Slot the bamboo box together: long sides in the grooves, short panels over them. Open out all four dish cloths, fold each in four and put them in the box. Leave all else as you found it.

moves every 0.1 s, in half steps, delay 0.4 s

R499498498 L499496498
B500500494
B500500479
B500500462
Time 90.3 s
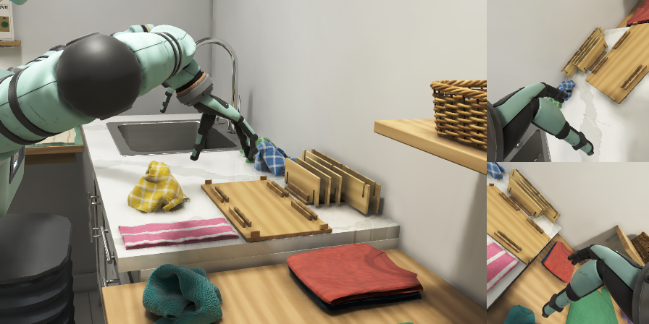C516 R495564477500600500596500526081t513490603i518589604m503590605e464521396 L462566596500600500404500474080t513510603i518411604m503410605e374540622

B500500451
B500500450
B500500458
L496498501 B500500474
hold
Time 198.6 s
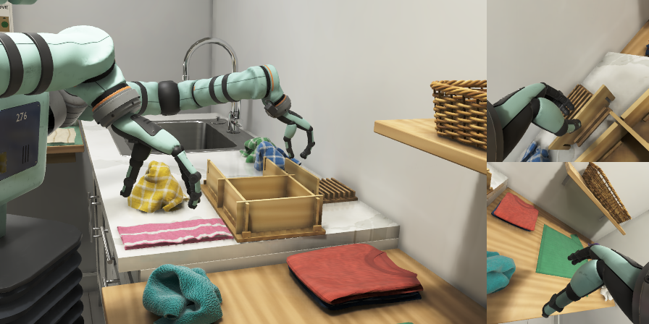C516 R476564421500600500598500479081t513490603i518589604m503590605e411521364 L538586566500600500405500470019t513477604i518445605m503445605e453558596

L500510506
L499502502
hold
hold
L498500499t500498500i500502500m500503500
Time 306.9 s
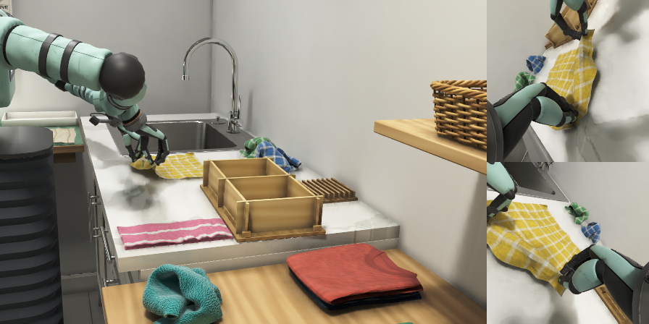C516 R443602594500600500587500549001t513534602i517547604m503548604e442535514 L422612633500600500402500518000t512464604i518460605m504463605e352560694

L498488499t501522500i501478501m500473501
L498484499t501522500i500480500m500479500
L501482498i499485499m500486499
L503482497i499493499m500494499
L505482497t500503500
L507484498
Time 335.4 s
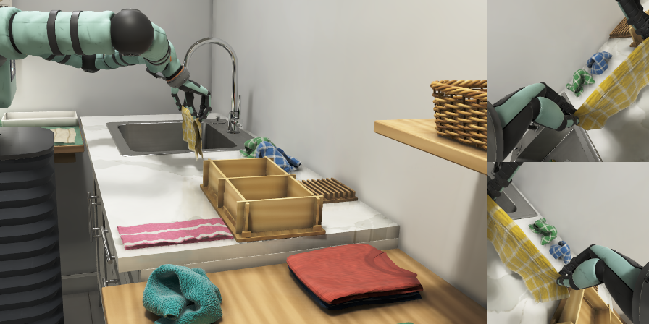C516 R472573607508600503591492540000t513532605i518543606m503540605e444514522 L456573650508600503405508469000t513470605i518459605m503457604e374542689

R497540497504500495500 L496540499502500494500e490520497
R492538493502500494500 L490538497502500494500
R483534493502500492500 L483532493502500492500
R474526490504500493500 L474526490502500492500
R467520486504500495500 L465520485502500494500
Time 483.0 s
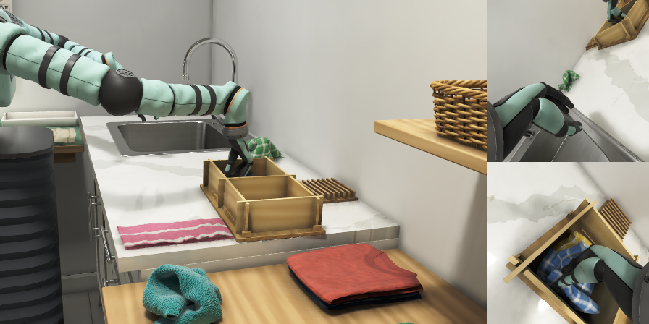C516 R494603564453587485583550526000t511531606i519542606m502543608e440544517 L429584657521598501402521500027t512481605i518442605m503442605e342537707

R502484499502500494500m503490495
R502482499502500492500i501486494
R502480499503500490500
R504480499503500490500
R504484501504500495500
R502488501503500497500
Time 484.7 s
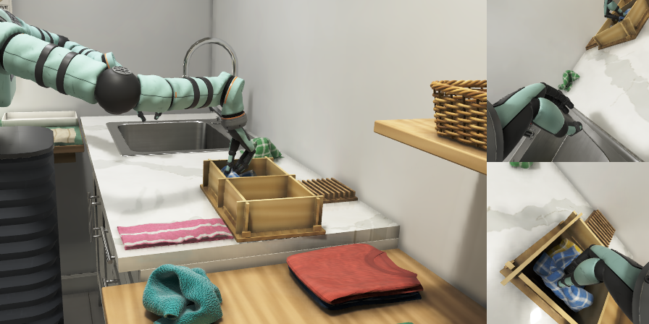C516 R497596565464592489588538528000t510531606i514543606m506543608e439542511 L429584657521598501402521500027t512481605i518442605m503442605e342537707

R506470502506500487500
R506468502504500487500
R506466502504500487500
R508466502506500487500
R510464503505500489500
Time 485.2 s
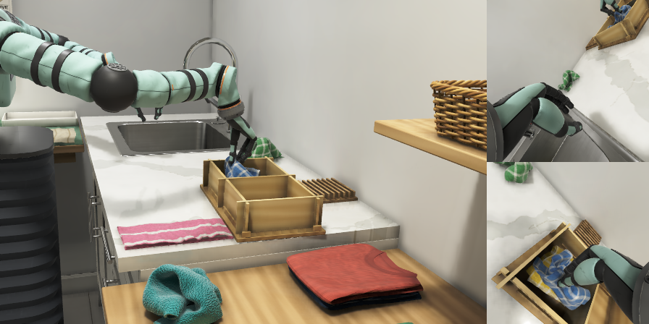C516 R499589565476597493592525529000t510531606i514543606m506543608e439540506 L429584657521598501402521500027t512481605i518442605m503442605e342537707

R512464503503500488500
R512464503504500487500
R512462503504500487500
R510462503503500488500
R510464503503500488500
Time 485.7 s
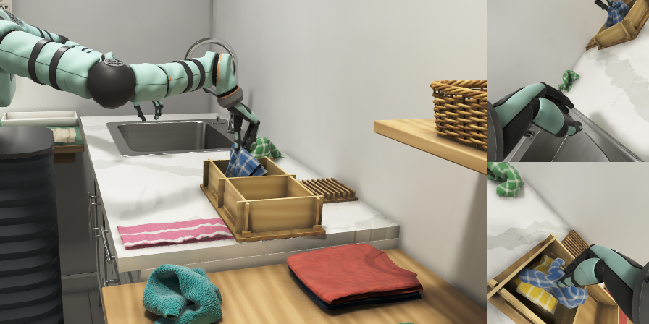C516 R503580566488599496595513530000t510531606i514543606m506543608e439537503 L429584657521598501402521500027t512481605i518442605m503442605e342537707

R513468504505500489500
R517470505506500487500
R521472506504500487500
R525474507504500487500
R524476509504500487500
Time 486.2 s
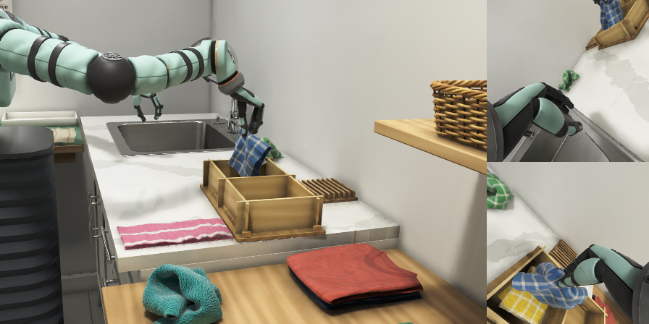C516 R507571568499600500595501530000t510531606i514543606m506543608e439535502 L429584657521598501402521500027t512481605i518442605m503442605e342537707

R524476509504500487500
R525476507504500487500
R523478507504500487500
R519482506503500488500
R513486504504500493500
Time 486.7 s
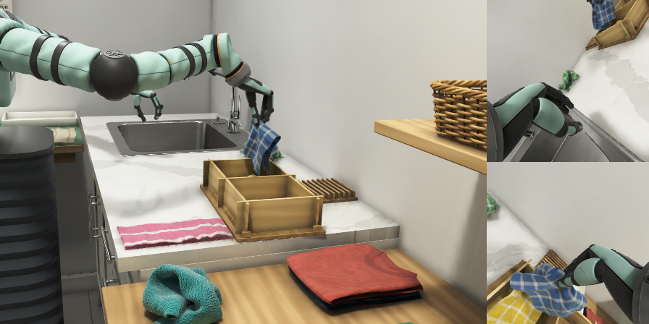C516 R515565570512599504595488530000t510531606i514543605m506543608e440534505 L429584657521598501402521500027t512481605i518442605m503442605e342537707

R506490502
R498494499501500498500
hold
hold
hold
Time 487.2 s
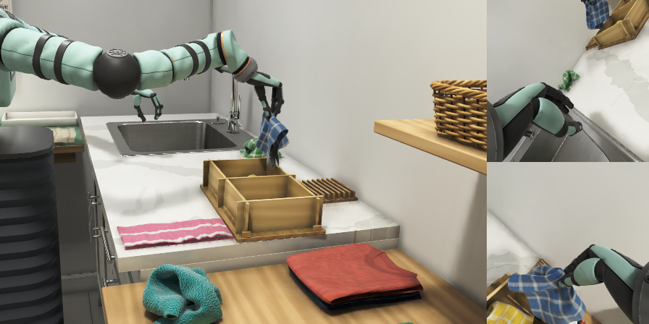C516 R520561572519598507593480529000t510531606i514543605m506543608e441533507 L429584657521598501402521500027t512481605i518442605m503442605e342537707

R494490505 L502496501492500500500
R489482509 L506496502485500500500
R483476516e506484508 L507494504479498500500
R479470521499502502500 L509492505473498498500
R477466522499500504500 L511492505470500497500
R477466522 L512492503470500497500
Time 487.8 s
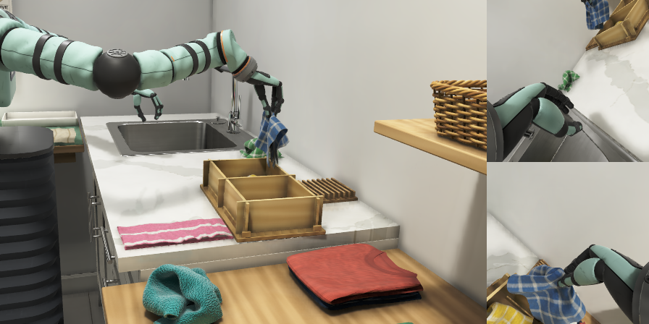C516 R520560573520598507593479530000t510531606i514543605m506543608e441533507 L429584657521598497402521499027t512481605i518442605m503442605e341536707

R479466523499500502500 L512492503470498497500
R479468523 L513492504471498498500
R474472524499500502500 L515494498471500498500
R468478524 L519494493471500498500
R464484525 L522494490471498498500
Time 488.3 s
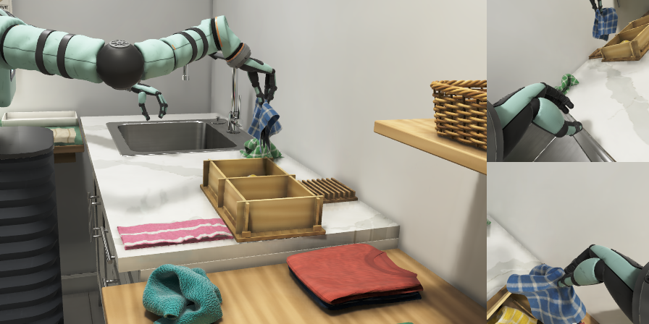C516 R514552579518598506594481529000t510531606i514543605m506543608e442528510 L433582658522593471402520492027t512481605i518442605m503442605e338535708

R460490522 L523494484471498498500
R460490522 L524494482473500498500
R460490524 L524494482473500498500
R460490524 L524494482473498498500
R460490524 L524494482473498498500
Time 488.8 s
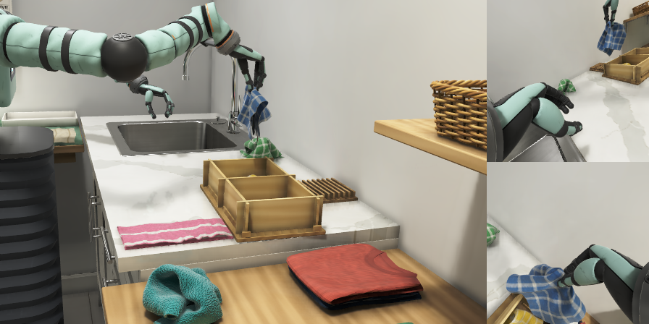C516 R507547586517598505594482529000t510531606i514543605m506543608e443526512 L438581656523581447403518486027t512481605i518442605m503442605e341536707

R457490525499498502500 L522496482471498498500
R457490525 L524496482473498498500
R460490524 L525494480473500498500
R460490524 L523496480471500498500
R460490524 L522496482471498498500
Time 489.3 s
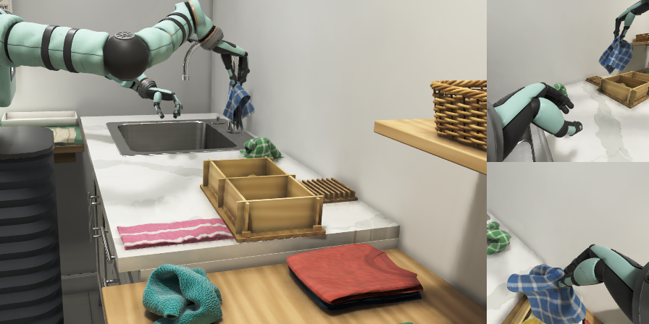C516 R496545593517598505594482530000t510531606i514543605m506543608e444525515 L446580650524564427403514481027t512481605i518442605m503442605e347538705

R460490524 L525494480473498498500
R458492523 L525496480473498498500
R460490524 L525496480471498498500
R460490524500498500500 L525496480471498498500
R460492524 L523496480473498498500
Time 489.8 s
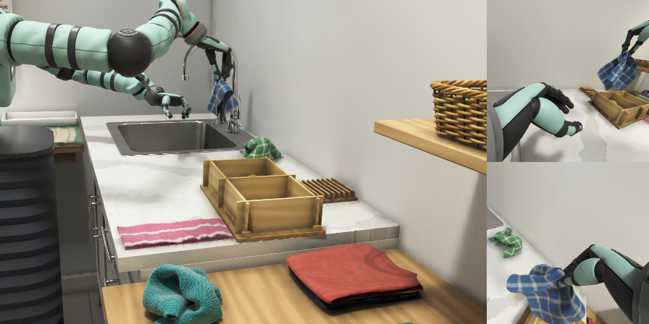C516 R485543601517598505594483530000t510531606i514543605m506543608e444524520 L453578645525543413403509477027t512481605i518442605m503442605e350556697

R460490524 L523496480473498498500
R460490522 L523496480473498498500
R468492518 L520496483478498498500
R476492512 L512498487485500500500
R486494506 L505498491494500500500
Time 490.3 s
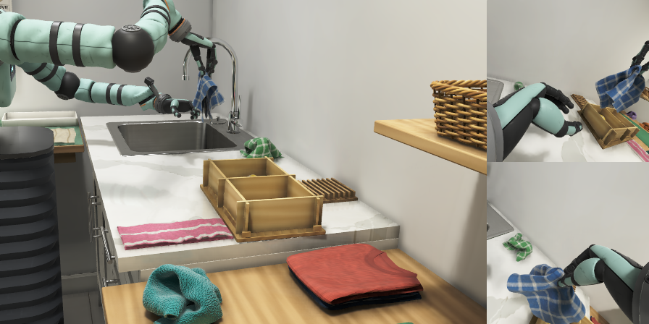C516 R475541608517598505594482531000t510531606i514543605m506543608e444521527 L460577640526518405403503474026t512481605i518442605m503442605e354569685

hold
hold
L498496499
hold
hold
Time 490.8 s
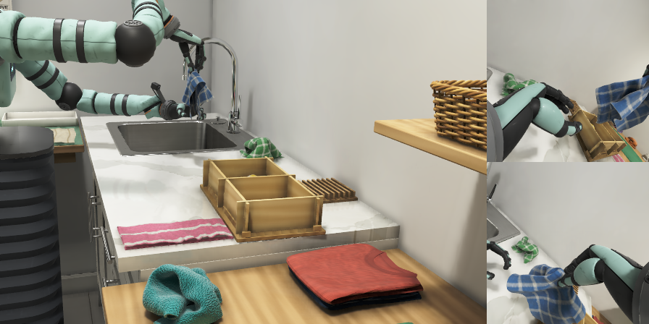C516 R468540612517598505594483531000t510531606i514543605m506543608e444520530 L464577636526504404404500474027t512481605i518442605m503442605e357573679

hold
L499494498
hold
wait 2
L504496493498506499500
L511496484499514498500
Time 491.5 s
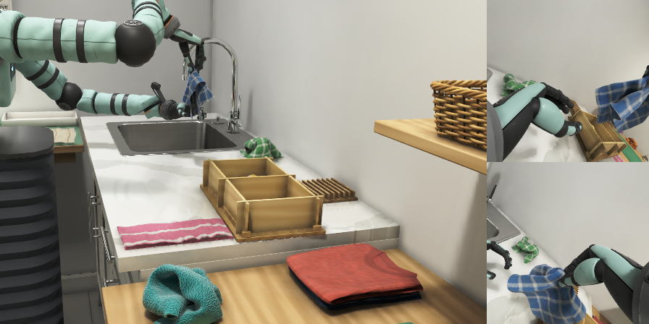C516 R468540612516598505594483531000t510531606i514543605m506543608e444520530 L464576636527504404404500473027t512481605i518442605m503442605e357573679

L518492474499520496500
L524490469499526496500
L524490468497528495500
L525492466497528495500e572476446
L522490467499526496500e575468443
L518492466499524496500e573456444
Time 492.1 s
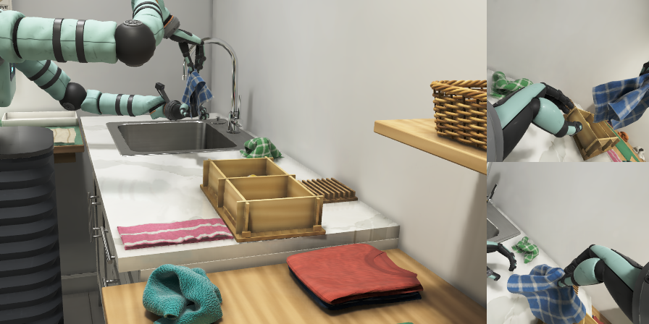C516 R468540612516598505594483531000t510531606i514543605m506543608e444520530 L467576633515502401401502485027t512481605i518442605m503442605e367571674

L509492469501516498500e550464458
L500496473500508500500e522486475
L494496477e506500485
L494496479e498506491
L494496479e497506495
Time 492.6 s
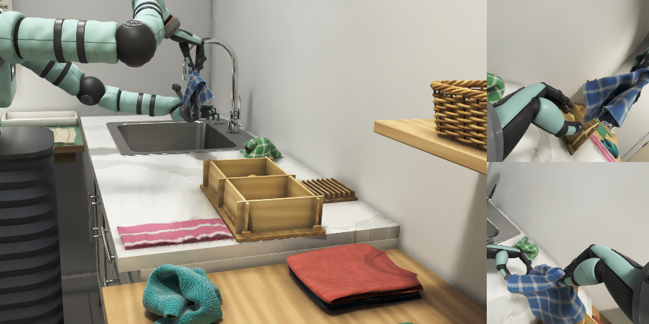C516 R469540612516598505594483531000t510531606i514543605m506543608e444520530 L473574624490500401401506510026t512481605i518442605m503442605e384563660

L496496480e497506495
L496496478
L494498477
L495496482
L495496488
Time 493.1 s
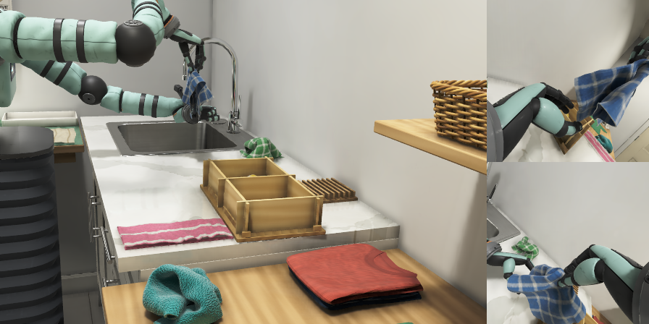C516 R468540612516598505594483531000t510531606i514543605m506543608e444520530 L473574618488500401401506512026t512481605i518442605m503442605e383565658

hold
hold
hold
hold
hold
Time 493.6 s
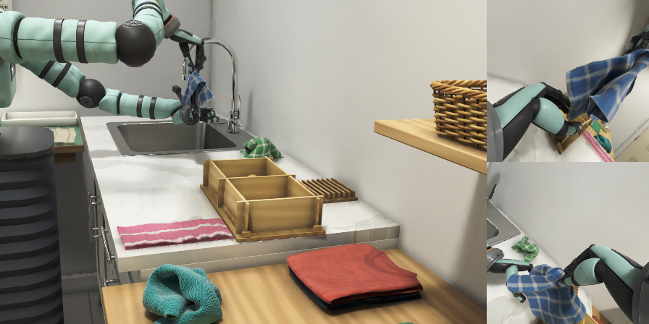C516 R469540612516598505594483531000t510531606i514543605m506543608e444520530 L472574613488500401401506512026t512481605i518442605m503442605e382567657

L496496499
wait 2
Lt500496500i500502500m500503500
Lt500494500i500504500m500505500
L496496499t500494500i500504500m500505500
Lt500495500i500504500m500505500
Lt500495500i500504500m500505500
Lt500495500i500504500m500505500
Lt500495500i500504500m500506500
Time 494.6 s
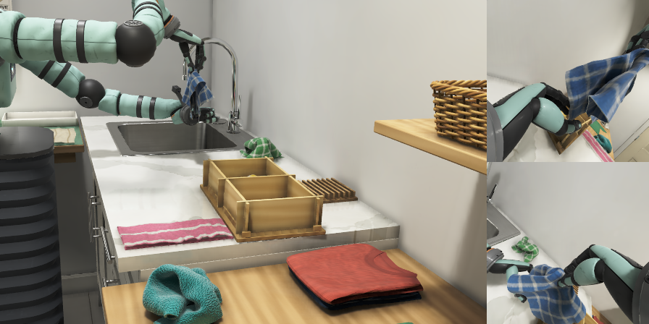C516 R469540612516598505594483531000t510531606i514543605m506543608e444520530 L472574613488500401401506512018t512476605i518445605m503446605e382567657

Lt500495500i500504500m500506500
Lt500494500i500505500m500506500
Lt500494500i500505500
Lt500494500i500505500m500506500
Lt500492499i500506499m500506499
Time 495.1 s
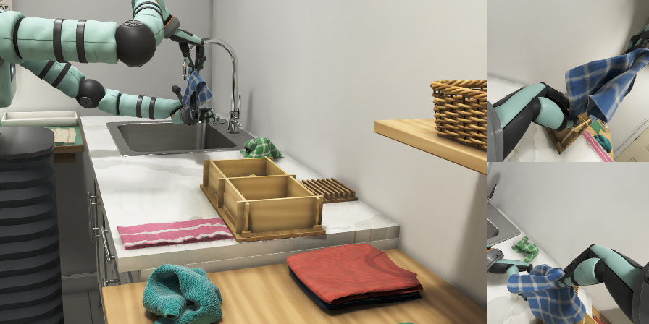C516 R469540612516598505594483531000t510531606i514543605m506543608e444520530 L472574613488500401401506512004t513469605i518451605m503454606e382567657

L496494499t500494499i500507499
Lt501496498i500508498
hold
Lt501487497i499505498m501505498
L496494499t501482495i498506497m501506497
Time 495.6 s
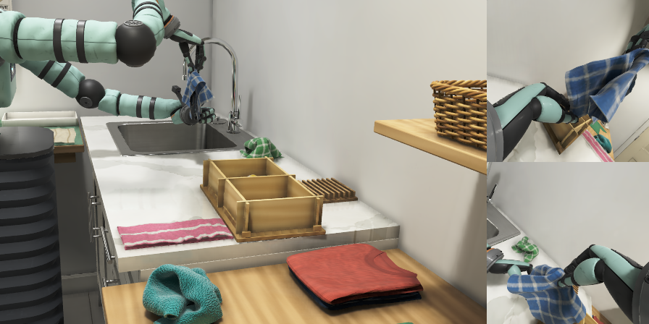C516 R469540612516598505594483531000t510531606i514543605m506543608e444520530 L472574613488500401401506512000t512467606i519454606m503458607e382567657

Lt502480494i498508497m501506497
hold
hold
hold
hold
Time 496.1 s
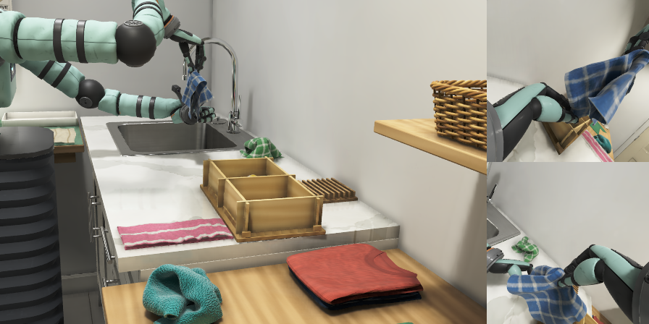C516 R469540612516598505594483531000t510531606i514543605m506543608e444520530 L472573613488500401401506512000t512467606i518454606m503459607e381567657

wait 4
R498502491506500502500 L493492508504500499500
R501506484513498506500 L488486519508498500500
R503510476518496509500 L481482528514496502500
R505514468522496511500 L477476535516494501500
R506516466526496512500 L477474537516494501500
R505516468525496514500 L477474535518494501500
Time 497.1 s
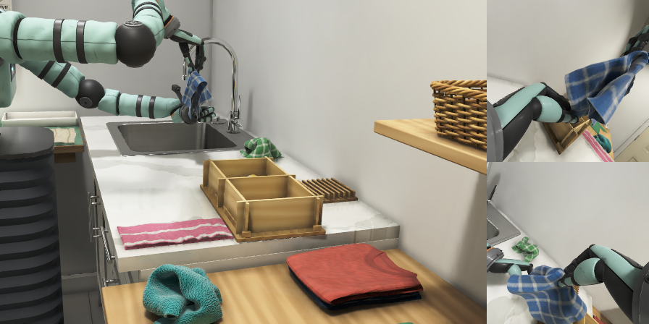C516 R469541611515598509594483530000t510531606i514543605m506543608e444522527 L471573615488502401401506512000t512467606i518455606m503459607e380567660

R504518474524496511500 L479470529520492502500m501506497
R501520482522498511500 L481468522522492502500
R500520487520498510500 L485462514527492502500
R498520491518498509500 L489460509529490500500
R498518493518496509500 L489460509529490502500
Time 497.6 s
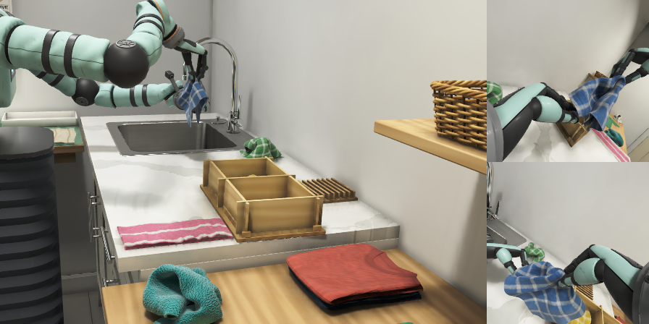C516 R470546604504595531594486531000t510531606i514543605m506543608e442532511 L466567624494519402400503506000t512467606i518455606m503459607e372566674

R498520493518496509500 L487460509529490502500
R498520491518498509500 L488460507529490502500
R498518491518498509500 L488460505529492502500
R498514493515498506500 L491466503522494502500
R497510495512498503500 L493476504516494501500
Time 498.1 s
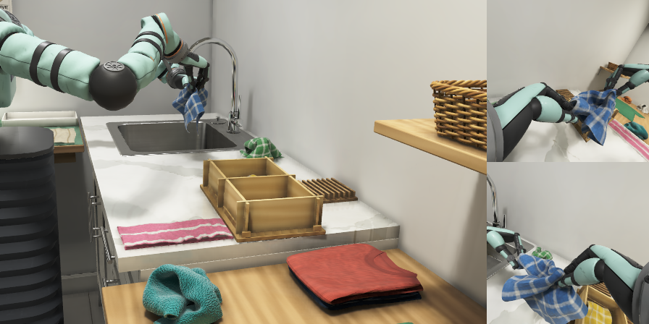C516 R470551602494588548594489531000t510531606i514543606m506543608e438542503 L463559629503543410400501497000t512467606i518455606m504460606e369554688

L495486503
L498494501502500501500
R498498501
hold
hold
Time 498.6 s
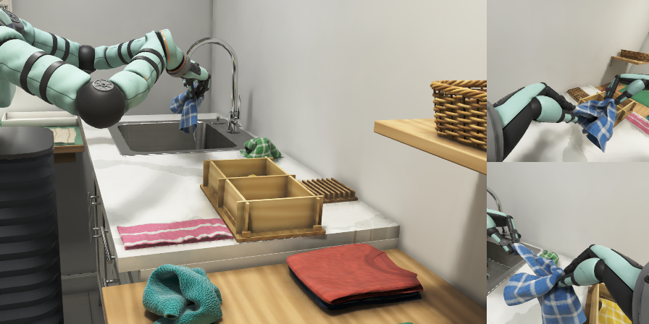C516 R470556600488580559594491532000t510531606i514543605m506543608e434548499 L462552630509561422400501490000t513467606i518455606m504460606e369543693

hold
L497496497
R496496499
hold
hold
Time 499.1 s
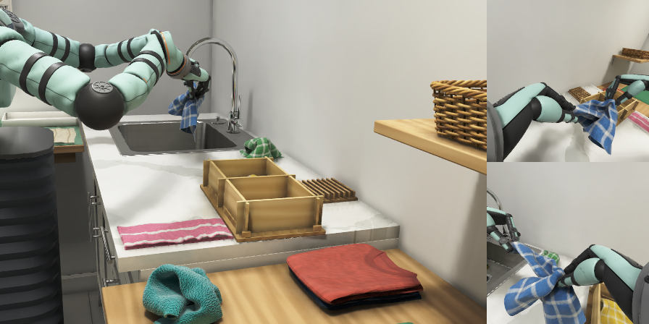C516 R470556601488580559594491532000t510531606i514543605m506543608e434548499 L462552631508562422400501490000t513467606i518455606m504460606e369543693

hold
hold
hold
R499500498503500503500 L496492499506498500500
R499504496507500504500t504516495i502491496m498496496 L497484497514496502500
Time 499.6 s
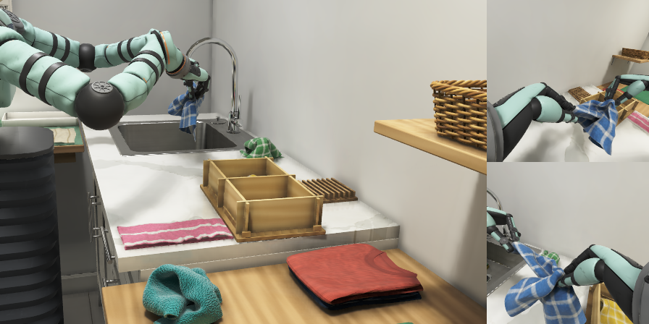C516 R470556601488580559594491532000t510531606i514543606m506543608e434548499 L462552630508562422400501490000t513467606i518455606m504460606e369542693

R500506492509498505500t503501498i503502499m498506498 L496476493520492502500
R501508490511498505500t502491498i502513500m499511499 L497472491525490501500
R499508489515498506500t502489498i502515500m499514498 L497470491527490502500
R499510489515498506500i501513500 L497470491529490502500
R501510490512498508500t500495500i501506500m499505499 L497470491529492502500
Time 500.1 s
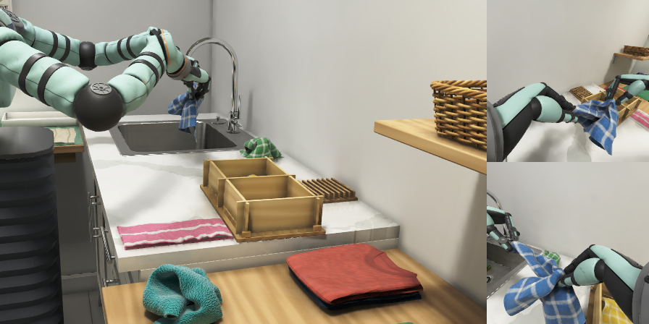C516 R470557600486577562595492532000t511531606i516543606m505544607e433550497 L462550630509567426401501488000t513467606i518455606m504460606e371538694

R503510490512498508500i500501500 L496470493527492502500
R503508488517498507500 L496470493527490502500
R502510486519498508500 L497470491526490504500
R503512482520496510500 L497472489524492503500
R506512479523496513500 L498472487522492502500
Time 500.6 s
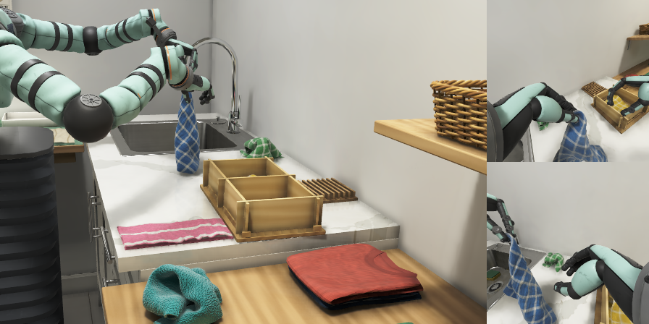C516 R471560598480568571594494533025t513521604i518558605m503558605e429554493 L461543628514584447402504480000t513467606i518455606m504460606e376525692

R509512478525496514500 L498472487520492502500
R509514478526496512500 L499472489521494500500
R507514477526496512500 L499472489521494500500
R506512479525496514500 L497474489522492502500
R508512479525498514500 L497472489522492502500
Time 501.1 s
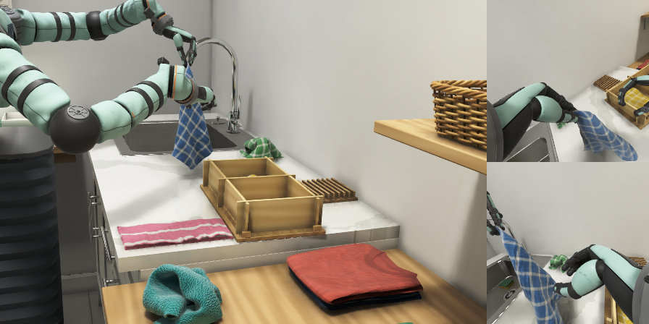C516 R472563593472550582594496535025t512520605i518558605m503558605e423559488 L461536626517594469404508473000t513466606i518455606m504460606e382513687

R506514479528498512500 L497472489520492502500
R506514479528496512500 L497474489520492502500
R506512481526496512500 L497474489520494502500
R505508485520498510500 L498478491516494501500
R501506490515498506500 L497484495513496500500
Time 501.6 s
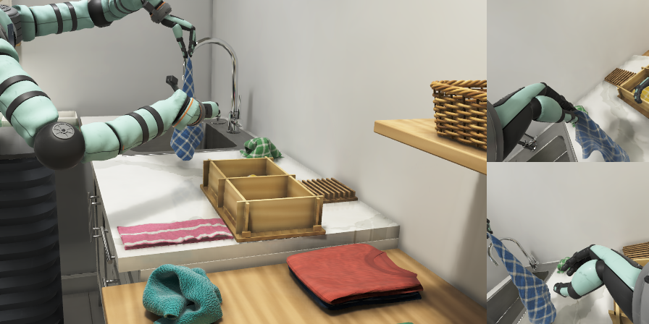C516 R475567587464525590593499537025t512520605i518558605m503558605e415570489 L462530624517598490406513468000t513466606i518455606m504460606e387502679

R499502496 L496490499
hold
hold
L498496501
hold
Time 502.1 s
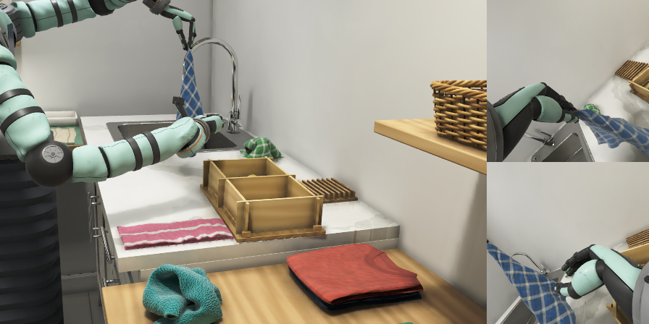C516 R477570582461503592592499539025t512520605i518558605m503558605e410577495 L462525622516598506408517466000t513466606i518455606m504460606e390496672

R497496503
R497496503499500502500
hold
hold
hold
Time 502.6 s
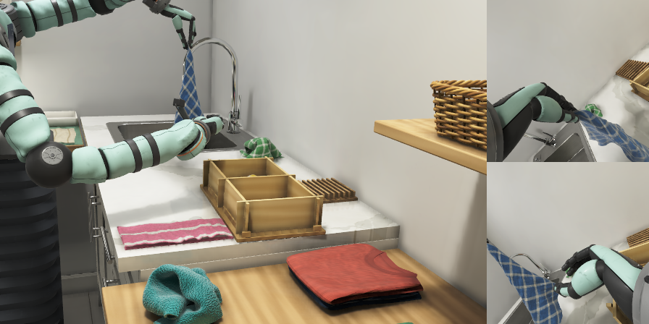C516 R477570583461504592592499539025t512520605i518558605m503558605e410577495 L462525622516598506408517466000t513466606i518455606m504460606e390496672

hold
hold
hold
hold
hold
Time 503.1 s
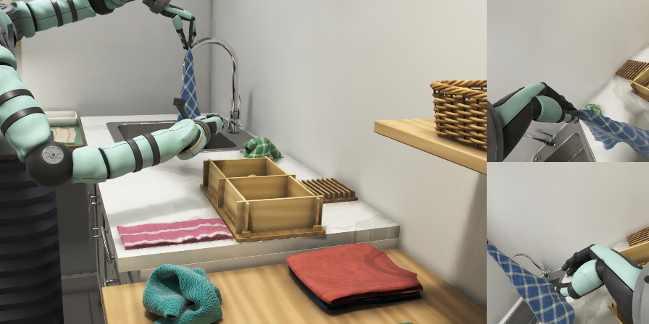C516 R477569583461503592592500539025t512520605i518558605m503558605e411577495 L462525622516598506408517466000t513466606i518455606m504460606e390496672

hold
hold
hold
hold
hold
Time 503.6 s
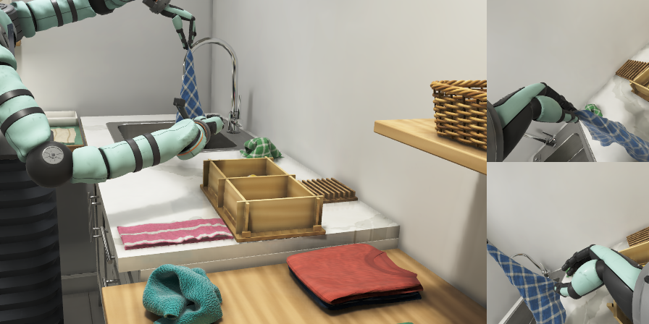C516 R477569583461503592592500539025t512520605i518558605m503558605e411577495 L462525622516598506408517466000t513466606i518455606m504460606e390496672

hold
hold
hold
hold
hold
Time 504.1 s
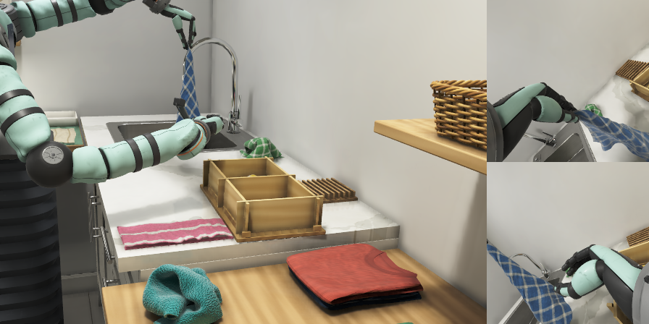C516 R477569583461503592592500539025t512520605i518558605m503558605e411577495 L462525622516598506408517466000t513466606i518455606m504460606e390496672

hold
hold
hold
hold
hold
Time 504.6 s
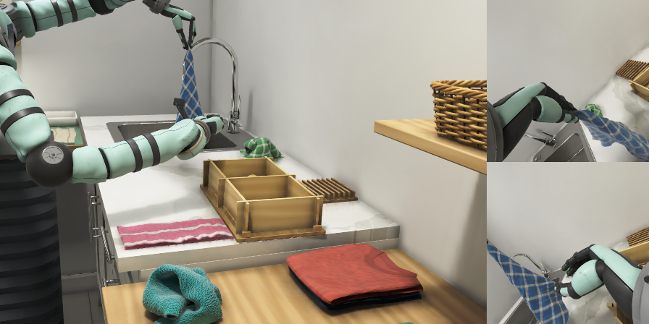C516 R477569583461503592592500539025t512520605i518558605m503558605e411577495 L462525622516598506408517466000t513466606i518455606m504460606e390496672

hold
hold
hold
hold
hold
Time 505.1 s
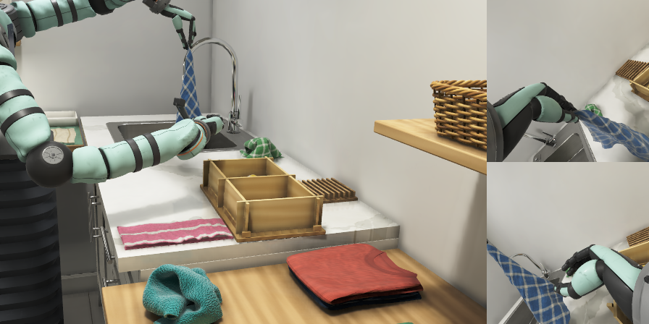C516 R477569583461503592592500539025t512520605i518558605m503558605e411577495 L462525622516598506408517466000t513466606i518455606m504460606e390496672

hold
hold
hold
hold
hold
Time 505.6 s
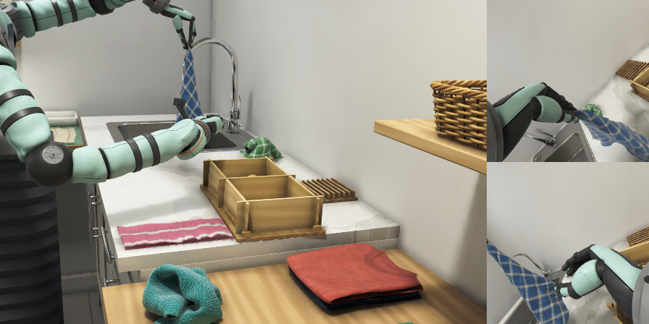C516 R477569583461503592592500539025t512520605i518558605m503558605e411577495 L462525622516598506408517466000t513466606i518455606m504460606e390496672

hold
hold
R497496503501498498500 L493498502500504500500
R496496505 L491498502500510500500
R493496508500496500500 L491496502500518500500
R493498510 L491496503500524500500
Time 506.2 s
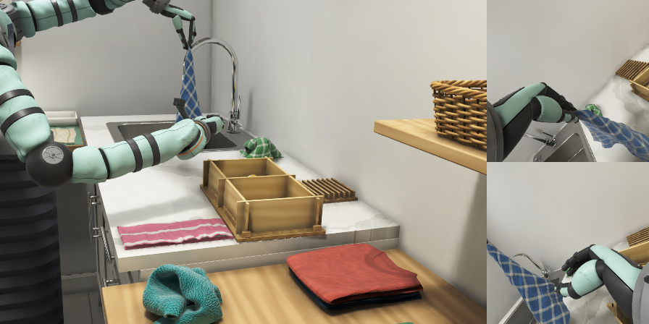C516 R477569583461503592592500539025t512520605i518558605m503558605e411577495 L462525622516598506408517466000t513466606i518455606m504460606e390496672

R493498510500496500500 L488498505500524500500
R493496510500494500500 L487498502500524500500
R493496508500494500500 L487496502500524500500
R493498508500494500500 L489498503500524500500
R493498508500494500500 L489498501498526499500
